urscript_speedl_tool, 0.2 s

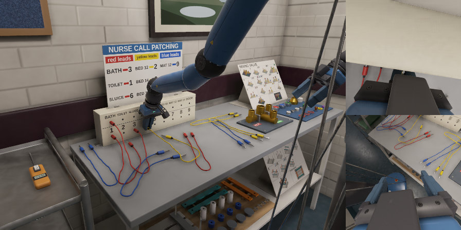R 445 227 786, -68 73 4, 5 0 100, 94. L -121 439 1041, -23 93 29, 79 0 61, 13. Base. Camera 1269, 0 35 94, 100 0 0

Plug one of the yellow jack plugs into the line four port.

speedl(in_tool([0.000, 0.000, 0.000, 0.00, 0.00, 0.00]), a=5) # right
rq_move(0) # right
speedl(in_tool([-0.023, 0.001, -0.008, 0.00, 0.00, 0.00]), a=5) # left
rq_move(254) # left
set_base([0.000, 0.000, 0.00])
